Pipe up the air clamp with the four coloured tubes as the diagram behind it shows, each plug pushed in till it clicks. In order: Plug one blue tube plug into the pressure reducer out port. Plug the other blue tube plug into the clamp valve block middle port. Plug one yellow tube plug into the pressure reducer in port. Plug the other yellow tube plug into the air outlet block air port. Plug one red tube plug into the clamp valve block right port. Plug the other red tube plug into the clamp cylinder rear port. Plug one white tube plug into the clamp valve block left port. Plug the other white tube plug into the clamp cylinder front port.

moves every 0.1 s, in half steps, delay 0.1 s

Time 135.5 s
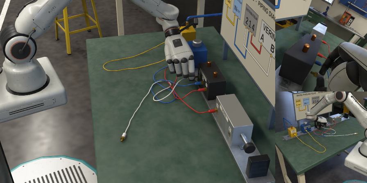C535 R550721578521596482510480403000t525552654i526579657m510564589r486560580l469559573e449609586

R508496500
R510498501
R510498501
R510498501
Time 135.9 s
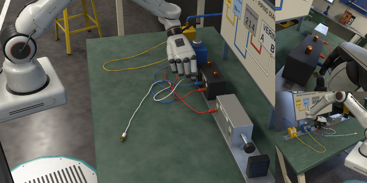C535 R552721578521596483510480403000t525552654i526579657m510564589r486560580l469559573e450610586

R508498500500500500500
R506498500
hold
hold
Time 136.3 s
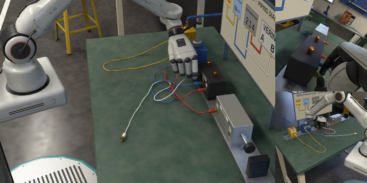C535 R553721578521596483510480403000t525552654i526579657m510564589r486560580l469559573e451611587

hold
Rt503514493i502487493
R504496501t503515493i503486493
R506496503500502500500i503486492
R509496503
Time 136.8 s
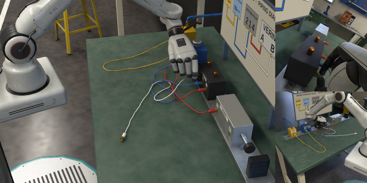C535 R553721578521596482509480402000t524553654i527579657m510564589r486560580l469559573e451611587

R513498504t503515493i502485492
R514496503
R517496503501500499500
R518496504
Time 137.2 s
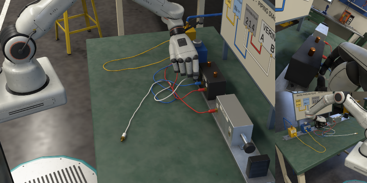C535 R554721578521596483508481402000t523553654i526579657m510564589r486560580l469559573e452613587

R516498504
hold
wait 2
R507498501497498500500
R501498501497496500500t504514493
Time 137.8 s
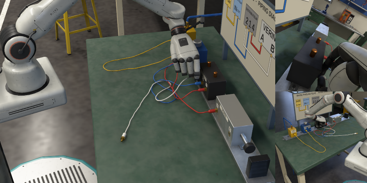C535 R555721579521596483508481402000t522554654i526579657m510564589r486560580l469559573e452613587

R497498500499494501500
R494498500
R494498500499498501500
R496498499
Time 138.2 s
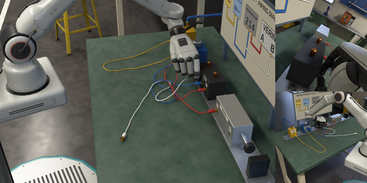C535 R554721579521596482510479403000t524553654i526579657m510564589r486560580l469559573e451612587

hold
hold
R494498500
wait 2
Rt501511495i502489494
R497498500t500504498i500496498
Rt500499500i500501500
Rt500499500i500501500
Rt500498500i500501500
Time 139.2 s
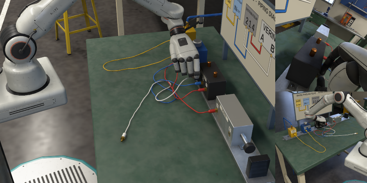C535 R554720579521596481511479403000t524552655i526581657m510564589r486560580l469559573e451612587

R496498499t500498500i500502500
R490488499t500494500i499506499m500499502r500499502l500499502
R482474496t501494500i499508499m500499508r500496504l500498505
R459456490500502500500t500497500i499505500m500497510r500498508
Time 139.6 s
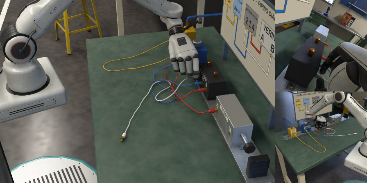C535 R552718578521596482511479403007t524546654i526587656m510563593r486559582l469558575e450609586

R435450481500506500500m499499510r500499506l501498507
R421460461503526500500i500499500m499500507r500500504l501499506
R415478438506548500500m500501505r500500503l501499505
R423492427506560500500r500500503
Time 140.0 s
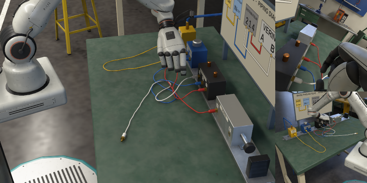C535 R536710570519596480493482402008t524546654i525588657m509562604r486557589l470556583e442599582

R429498424506564500500m500500502r500500503l501500502
R433500423507566501500r500500503
R435500421506568500500l500500501
R435498421504568499500r500500502
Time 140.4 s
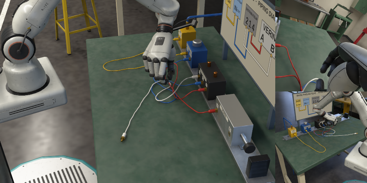C535 R522710554511597479448488416008t524546654i525588657m509562605r486557593l470556585e443598574

R432498421504568499500
R432498421506566497500
R435500421504566496500
R433504420501568496500
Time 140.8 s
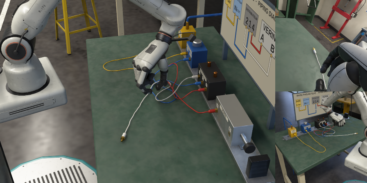C535 R507710537504598479414493450008t524546654i525588657m509562605r486557594l470555585e443596563

R433510420501566496500
R432516421501566496500
R433524423500566494500
R439530428499560496500
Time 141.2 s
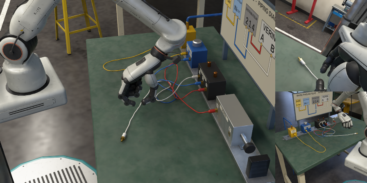C535 R492714519499598480400498498008t524546654i525588657m509562605r486557594l470555585e441595550

R445534439500550497500
R462526459500534497500
R477516475499520499500
R489506489499510499500
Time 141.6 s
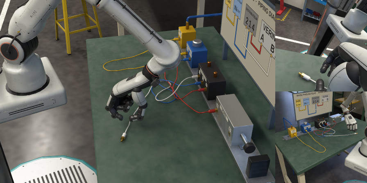C535 R484720509495598480403501526008t524546654i525588657m509562605r486557594l470555585e441596542

hold
hold
hold
R497508492500498500500
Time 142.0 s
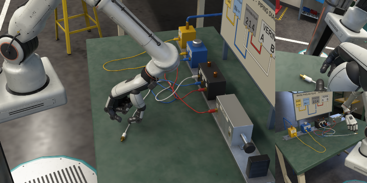C535 R483721509495598480404501528008t524546654i525588657m509562605r486557594l470555585e440596541

R496520482500496500500
R493536473499494501500
R491546469
R493544479499496499500
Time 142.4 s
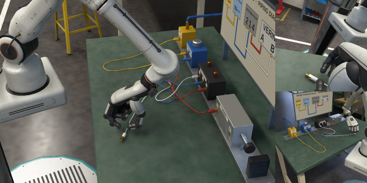C535 R482728503495598479403500525008t524546654i525588657m509562605r486557594l470555585e444600538

R496530490
R497514500
hold
R499498501500500500500
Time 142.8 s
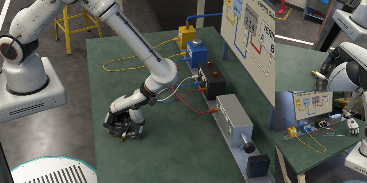C535 R482732502496598479403501523007t524546654i525588656m509562605r486557594l470555585e445602538

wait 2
Rt500502500i500497500
Rt500504500i500495500
Rt500504500i500495500
Rt500503500i500495500
Rt500503500i500495500
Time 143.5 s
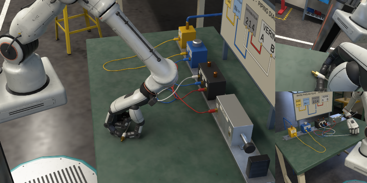C535 R482732502496598479403501523001t524550654i525583657m509562605r486557594l470555585e445602538

Rt500503500i500495500
Rt500499500i500499499
Rt501501499i501498498m500500498r500500498l501500498
R497502500t501504498i501496497m500499495r500500496l501500496
